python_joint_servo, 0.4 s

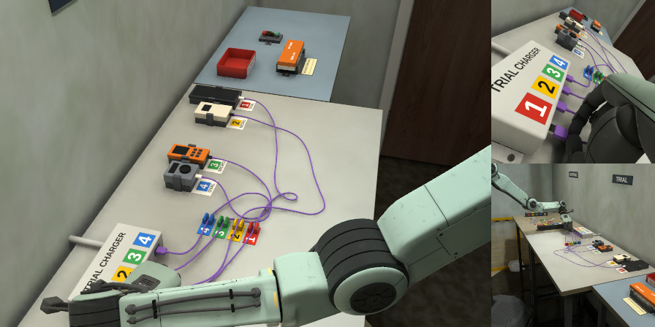R joints -53 45 43 -42 -104 117, 573 399 867, 15 -8 -99, 39 -91 13, 0, tips 22 48 129, 26 64 131, 8 54 75, -13 51 67. Torso joints 675. Base. Camera 84 643 1620, 56 -55 -62, -70 -71 1
arm.servo_j([-0.926, 0.778, 0.747, -0.738, -1.811, 2.042])
arm.gripper.move(0.000)
arm.move_thumb(0.022, 0.048, 0.129)
arm.move_index(0.026, 0.064, 0.131)
arm.move_middle(0.008, 0.054, 0.075)
arm.move_ring(-0.013, 0.051, 0.067)
torso.move(0.675)
base.move(0.000, 0.000, 0.000)

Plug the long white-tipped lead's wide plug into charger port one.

arm.servo_j([-0.923, 0.812, 0.681, -0.733, -1.786, 2.061])
arm.move_thumb(0.023, 0.056, 0.125)
arm.move_index(0.027, 0.056, 0.126)
arm.move_middle(0.008, 0.053, 0.076)
arm.move_ring(-0.013, 0.050, 0.068)
